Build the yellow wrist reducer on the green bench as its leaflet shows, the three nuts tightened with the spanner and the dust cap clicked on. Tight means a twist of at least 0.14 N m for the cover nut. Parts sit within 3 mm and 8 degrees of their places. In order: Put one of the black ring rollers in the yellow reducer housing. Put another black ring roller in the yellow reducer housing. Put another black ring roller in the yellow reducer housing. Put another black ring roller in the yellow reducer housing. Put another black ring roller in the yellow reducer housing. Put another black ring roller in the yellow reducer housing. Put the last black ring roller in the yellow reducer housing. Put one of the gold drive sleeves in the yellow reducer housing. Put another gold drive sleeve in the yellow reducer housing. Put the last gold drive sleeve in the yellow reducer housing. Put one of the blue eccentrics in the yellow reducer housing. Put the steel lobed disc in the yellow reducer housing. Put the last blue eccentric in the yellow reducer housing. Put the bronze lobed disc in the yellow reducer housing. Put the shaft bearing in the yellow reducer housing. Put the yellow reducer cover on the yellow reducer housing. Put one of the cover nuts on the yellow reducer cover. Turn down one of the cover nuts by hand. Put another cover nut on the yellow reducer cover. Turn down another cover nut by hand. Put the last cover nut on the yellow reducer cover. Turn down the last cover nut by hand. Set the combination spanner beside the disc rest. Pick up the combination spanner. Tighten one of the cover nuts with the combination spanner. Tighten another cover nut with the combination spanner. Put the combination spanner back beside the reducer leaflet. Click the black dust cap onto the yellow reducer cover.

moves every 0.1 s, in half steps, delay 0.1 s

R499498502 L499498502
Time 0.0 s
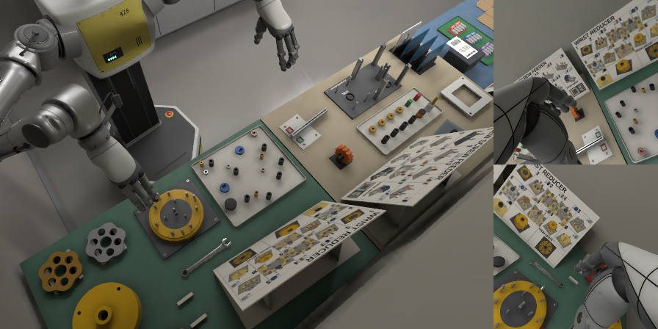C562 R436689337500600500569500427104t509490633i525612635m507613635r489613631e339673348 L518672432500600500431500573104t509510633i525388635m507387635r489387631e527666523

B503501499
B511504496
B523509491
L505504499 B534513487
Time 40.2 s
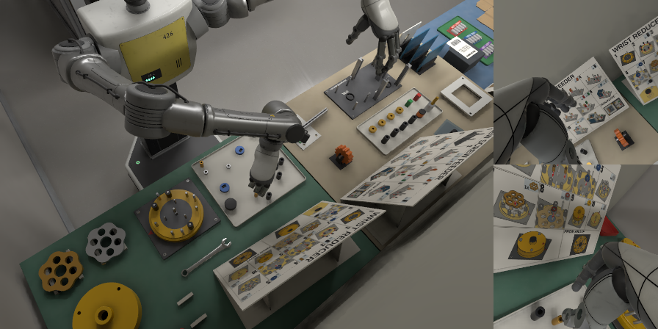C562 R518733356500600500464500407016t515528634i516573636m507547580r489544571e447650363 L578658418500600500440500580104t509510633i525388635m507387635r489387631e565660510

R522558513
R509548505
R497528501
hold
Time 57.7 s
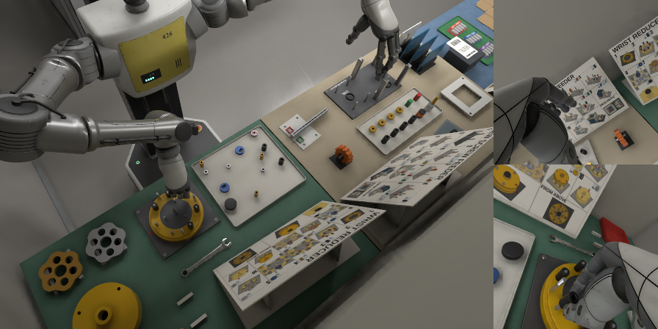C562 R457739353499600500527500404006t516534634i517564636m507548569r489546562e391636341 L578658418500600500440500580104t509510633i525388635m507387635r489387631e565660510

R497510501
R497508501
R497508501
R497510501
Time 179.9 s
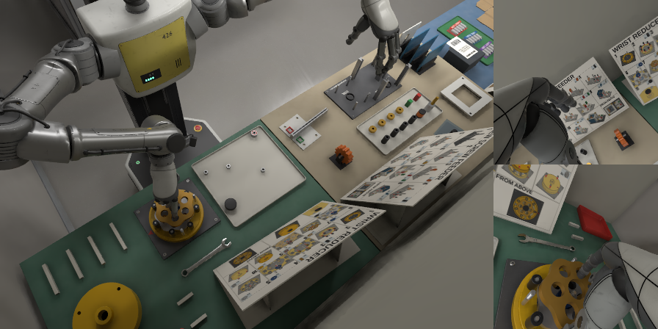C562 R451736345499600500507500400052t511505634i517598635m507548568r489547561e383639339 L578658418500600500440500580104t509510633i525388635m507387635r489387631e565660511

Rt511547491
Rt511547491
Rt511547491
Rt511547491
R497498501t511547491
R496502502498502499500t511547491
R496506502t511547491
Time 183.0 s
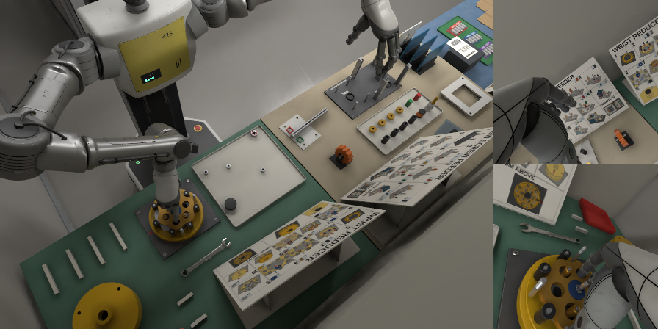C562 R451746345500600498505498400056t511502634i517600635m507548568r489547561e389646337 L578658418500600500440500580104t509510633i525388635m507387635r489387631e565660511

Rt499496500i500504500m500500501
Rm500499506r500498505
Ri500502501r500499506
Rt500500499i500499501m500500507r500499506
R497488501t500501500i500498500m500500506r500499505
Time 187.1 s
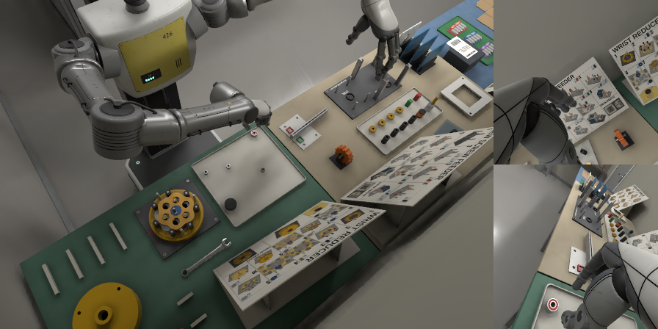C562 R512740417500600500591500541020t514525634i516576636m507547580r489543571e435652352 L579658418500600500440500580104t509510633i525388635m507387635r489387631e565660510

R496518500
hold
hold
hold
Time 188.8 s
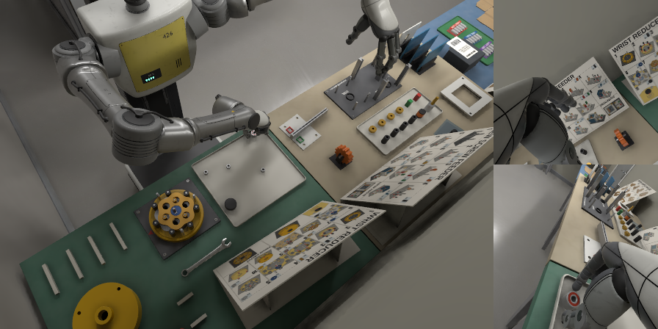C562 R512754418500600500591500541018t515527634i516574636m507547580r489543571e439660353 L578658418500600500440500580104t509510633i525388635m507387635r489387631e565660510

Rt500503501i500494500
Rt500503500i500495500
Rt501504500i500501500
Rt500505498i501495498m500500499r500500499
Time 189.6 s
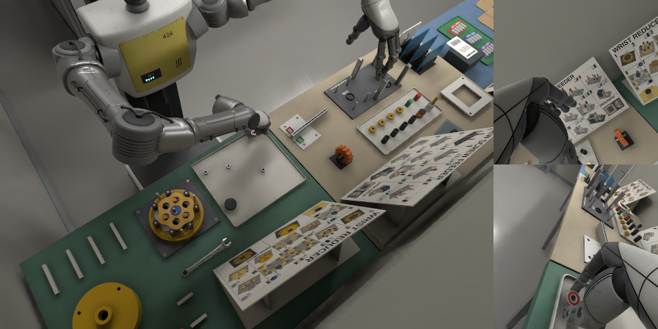C562 R512754418500600500591500541009t515532634i517567635m507547578r489543569e439660353 L578658418500600500440500580104t509510633i525388635m507387635r489387631e565660510

R497454501t500509498m500500497r500500497
R495424497t501510498m500500497r500500497
R488408493t501510498m500500497r500501497
R477418477500508500500t501511497i502491497m500500497r500501497
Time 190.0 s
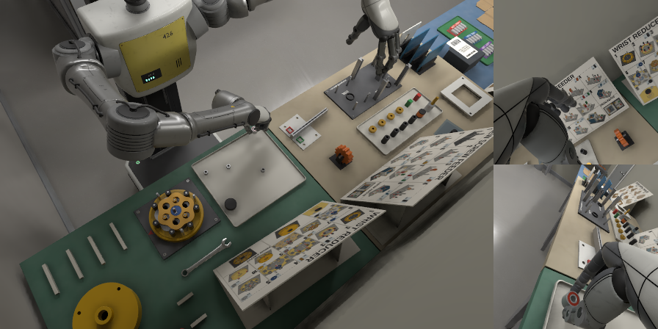C562 R512746418500600500591500541010t515531634i517566636m507548574r489543565e437653353 L578658418500600500440500580104t509510633i525388635m507387635r489387631e565660510

R465440460500518500500t501512497i502489496m500500497r500501497
R455466447500528500500t501513496i502488495m500500497r500501498e446454488
R447486440501534503500t501514496i502487495m500500497e445458490
R443496433501538503500t501514496i502487496m500501497r500501499
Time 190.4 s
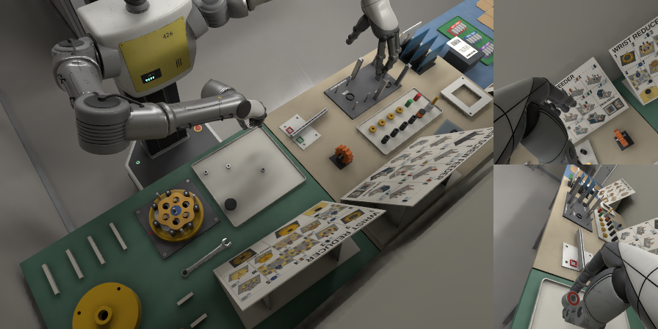C562 R506733411501600500595499530009t515532634i517566635m507548570r489545561e426642350 L578658418500600500440500580104t509510633i525388635m507387635r489387631e565660510

R439500428499540502500t501513496r500501499
R434500423500540500500t501513496
R434500423500540500500t501513496
R434500420499540502500t501513497
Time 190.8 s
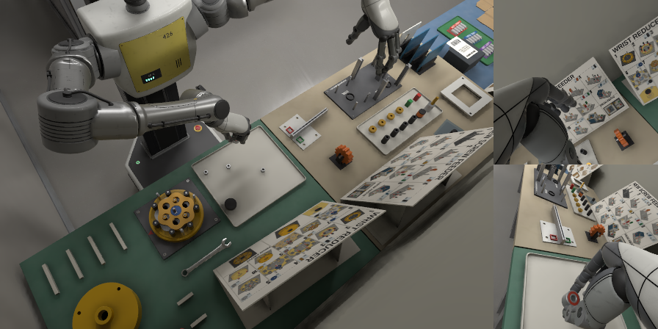C562 R492732393501600501600499499010t516532634i517567635m507549568r489546560e407637344 L578658418500600500440500580104t509510633i525388635m507387635r489387631e565660510

R434500423496540502500t501513497
R434500423496540502500t501513497e431496486
R436500424499538502500t501513496e431496491
R437498422499538502500t501514496
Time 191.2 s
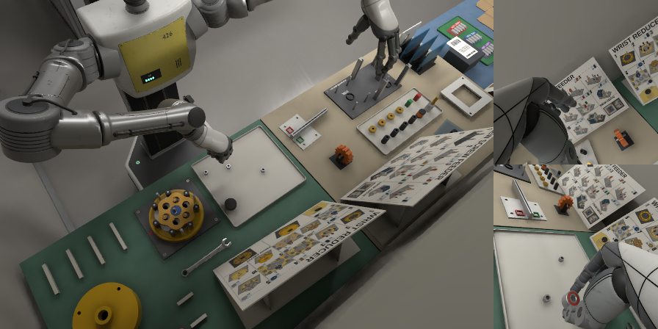C562 R479732377501600500595500470010t515532634i517566635m507549568r489546560e391637341 L578658418500600500440500580104t509510633i525388635m507387635r489387631e565660510

R434500420499540502500
R433500422499540502500
R435500421499540502500
R435500421499540502500e438504502
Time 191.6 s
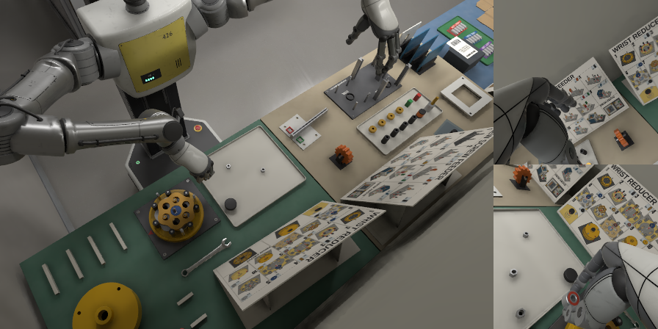C562 R468732363500600501585500448010t516532634i517566635m507549568r489546560e379638340 L578658418500600500440500580104t509510633i525388635m507387635r489387631e565660510

R436500424499540502500e441502504
R442500430497540501500e454508503
R450502439497538501500e467510501
R461510453499526502500e477510500
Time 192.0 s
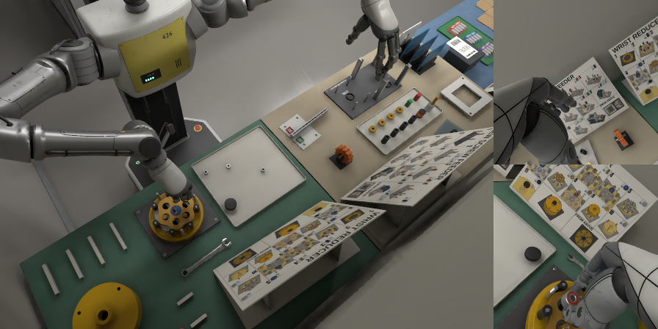C562 R456732347501600500567500426009t516532634i517566635m507549568r489546560e366639341 L578658418500600500440500580104t509510633i525388635m507387635r489387631e565660510

R473518467499512502500e483510497
R484514483
hold
hold
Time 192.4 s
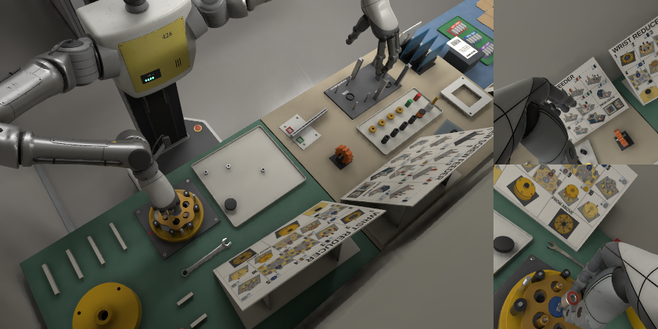C562 R450735339500600500558500418009t516532634i517566635m507549568r489546560e361641341 L578658418500600500440500580104t509510633i525388635m507387635r489387631e565660510

hold
hold
hold
R498502499
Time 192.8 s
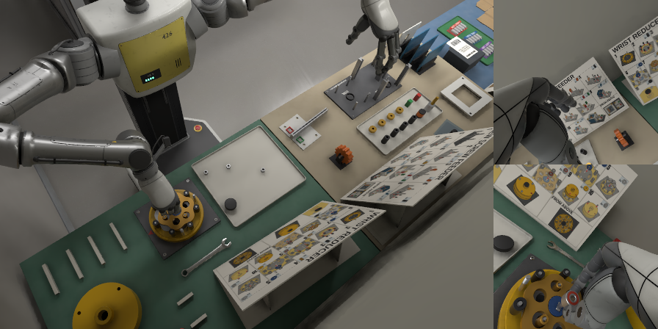C562 R450735339500600500558500418009t516532634i517566635m507549568r489546560e361641341 L578658418500600500440500580104t509510633i525388635m507387635r489387631e565660510

R499506497
R499510497
R500510500
R499508502
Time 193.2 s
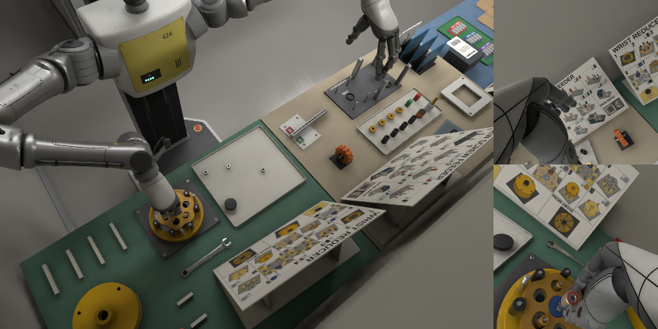C562 R450737339500600500558500418009t516532634i517566635m507549568r489546560e362642340 L578658418500600500440500580104t509510633i525388635m507387635r489387631e565660510

R497508501
R497510501
R497510501
R499508502
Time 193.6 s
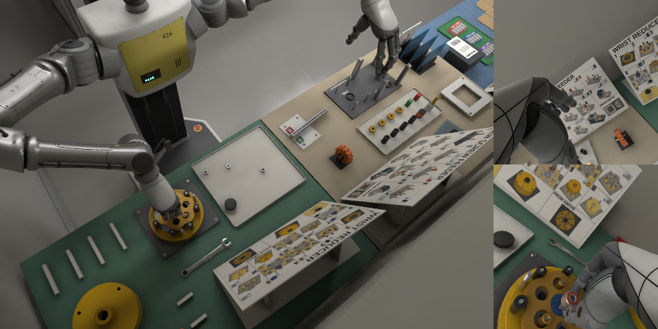C562 R450739339500600500558500418009t516532634i517566635m507549567r489546560e363643339 L578658418500600500440500580104t509510633i525388635m507387635r489387631e565660510

R499508502
R497510501
R497510501
R499510502
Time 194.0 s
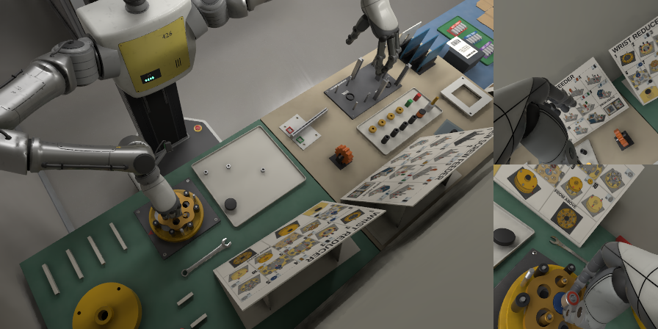C562 R450741339500600500558500418009t516532634i517566635m507549567r489546560e363644339 L578658418500600500440500580104t509510633i525388635m507387635r489387631e565660510

R499508502
hold
R497500501
hold
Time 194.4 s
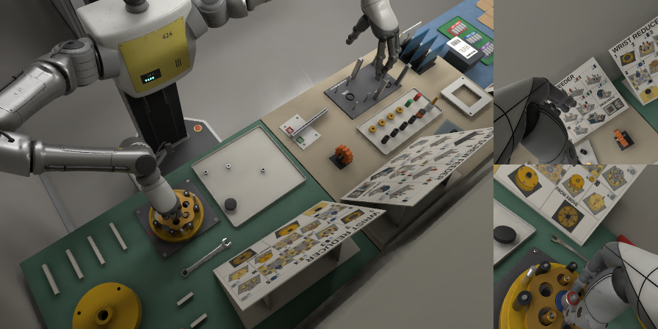C562 R450742339500600500558500418009t516532634i517566635m507549567r489546560e364645338 L578658418500600500440500580104t509510633i525388635m507387635r489387631e565660510

hold
Rt501507498i500494498
Rt500499500i500499500
Ri500501500
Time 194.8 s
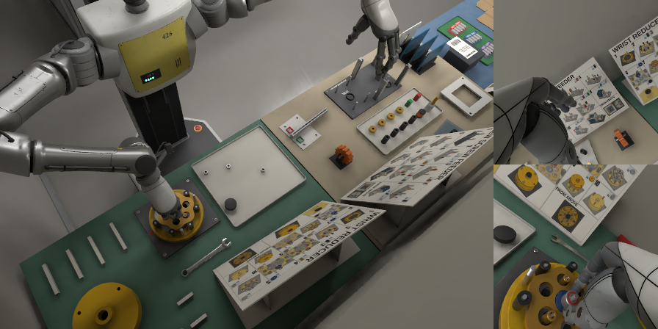C562 R450743339500600500558500418010t515531634i517567635m507549567r489546560e364645338 L578658418500600500440500580104t509510633i525388635m507387635r489387631e565660510

hold
Rt500500499i500501500
Rt500499500i500501500
Rt499497500i500503500
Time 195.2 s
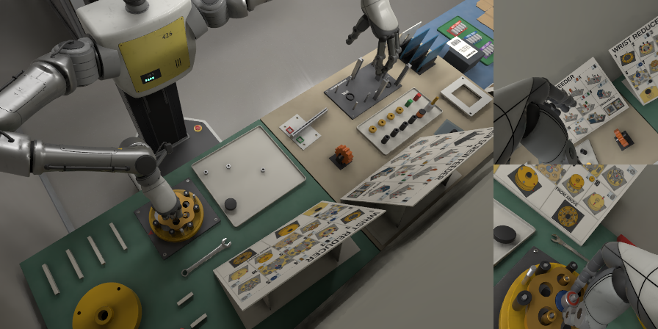C562 R450743339500600500558500418013t515530634i517568635m507549567r489546560e364645338 L578658418500600500440500580104t509510633i525388635m507387635r489387631e565660510

hold
Rt500499500i500503500m500499504r500499504
Rm500499506r500498506
R499488502i499502500m500500506r500497507
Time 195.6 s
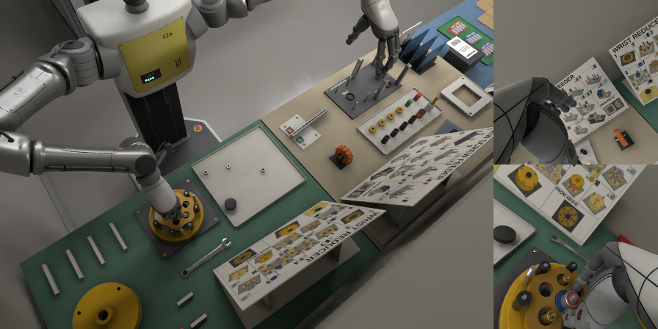C562 R450743339500600500558500418016t515528634i517572635m507548570r489545563e364645338 L578658418500600500440500580104t509510633i525388635m507387635r489387631e565660510

R499468502m500501505r500499506
R489450487500502500500t499497500i499504500m499501504r500500504
R476442462500504500500t499493500i500507500r500500503
R462452435500508500500t498491500i500509500m500500502e440488522
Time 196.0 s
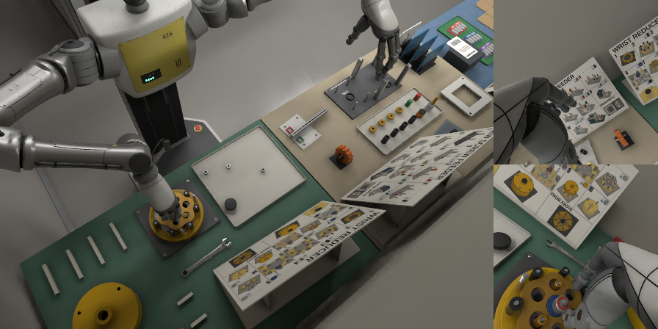C562 R449735337500600500557500418020t515526634i516575635m507549576r489544570e361643340 L578658418500600500440500580104t509510633i525388635m507387635r489387631e565660510

R452474413500510500500t498490500i500510500m500500502e440502518
R447492402500512500500e445514514
R443500400500512500500m500498503e454520510
R445500401500512500500e463518508
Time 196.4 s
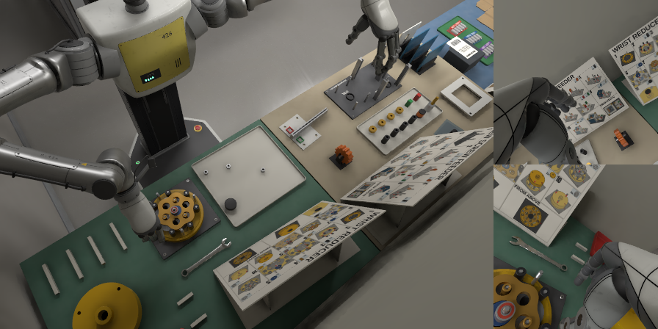C562 R439731319500600500551500414036t513516634i516586635m507549579r489543571e348643344 L578658418500600500440500580104t509510633i525388635m507387635r489387631e565660510

R445498401500512500500m500499501e471516506
R444498403498512499500e476516504
R444500403498512499500e483516501
R447500402498510499500e492516498
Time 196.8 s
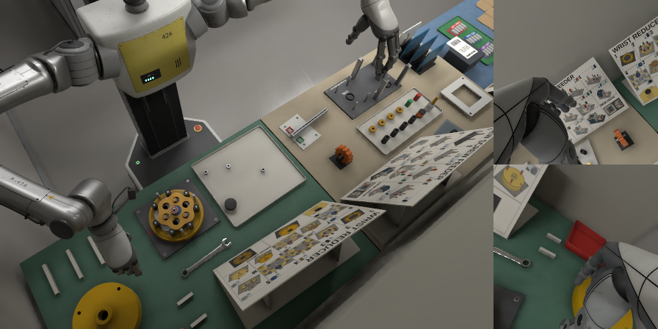C562 R426731295500600501542501409036t513515634i516586635m507547580r489543571e340647346 L578658418500600500440500580104t509510633i525388635m507387635r489387631e565660510

R445498401498512499500
R446498404498512499500
R447500410498514499500
R458506423498512499500
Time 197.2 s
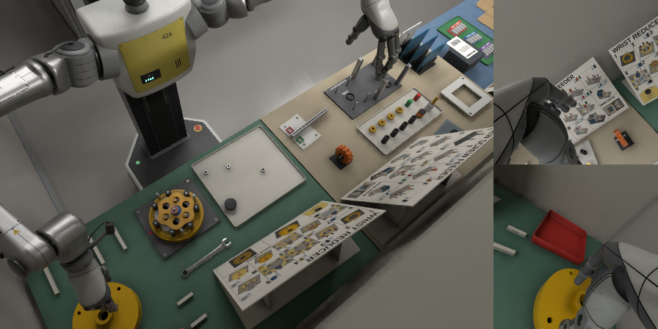C562 R415731274500600501534501406036t513515634i516586635m507547580r489543571e339651345 L578658418500600500440500580104t509510633i525388635m507387635r489387631e565660510

R470512445
R482514468
hold
hold
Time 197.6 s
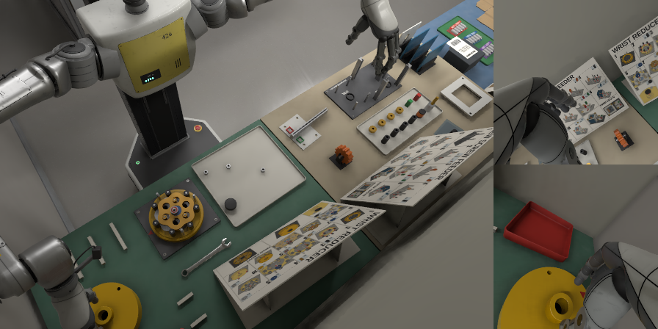C562 R411734266500600501532501405036t513515634i516586635m507547580r489543571e340653343 L578658418500600500440500580104t509510633i525388635m507387635r489387631e565660510

hold
hold
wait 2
R501498503
R501498505
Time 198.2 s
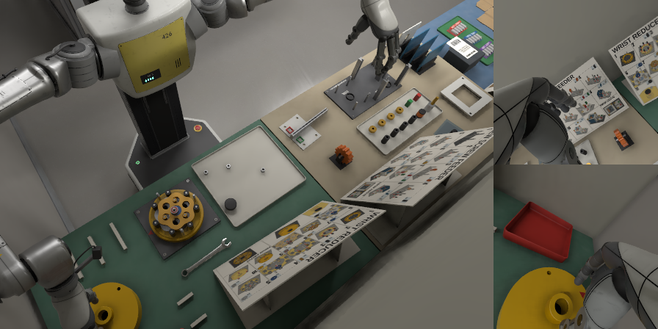C562 R411734266500600500532500405036t513515634i516586635m507547580r489543571e340653343 L578658418500600500440500580104t509510633i525388635m507387635r489387631e565660510

hold
hold
R499498502
R499500502
R499512502
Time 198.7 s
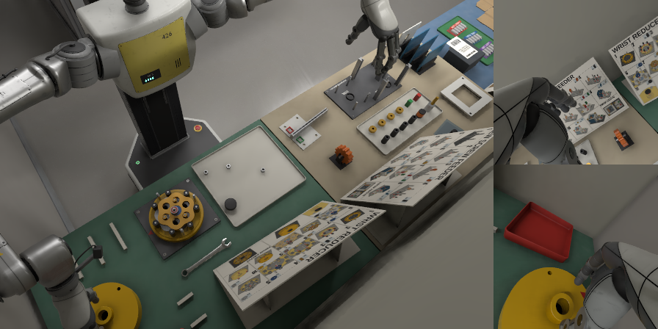C562 R411734266500600500532500405036t513515634i516586635m507547580r489543571e340653343 L578658418500600500440500580104t509510633i525388635m507387635r489387631e565660510

R497526501499500502500
R497534501e519506488
R497534501
R499530502
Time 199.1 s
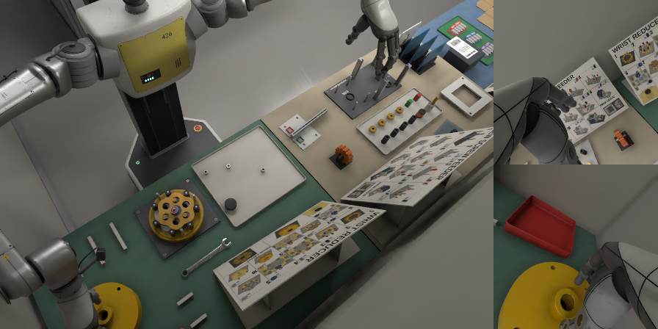C562 R411741266500600500532500405036t513515634i516586635m507547580r489543571e342654342 L578658418500600500440500580104t509510633i525388635m507387635r489387631e565660510

R499528502
R499516502
hold
hold
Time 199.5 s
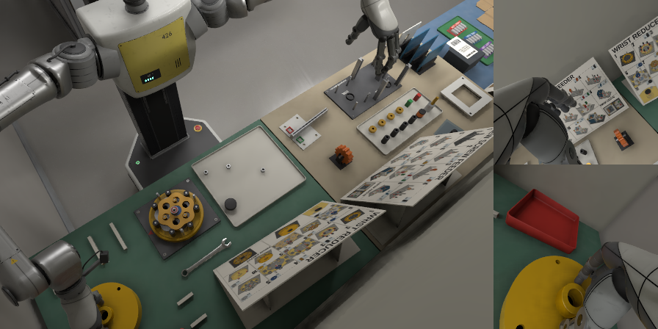C562 R411745266500600500532500405036t513515634i516586635m507547580r489543571e343656341 L578658418500600500440500580104t509510633i525388635m507387635r489387631e565660510

Rt500501500i500498500
R501498503t501504500i500495500
Ri500495500
Ri500495500
Rt500503500i500495500
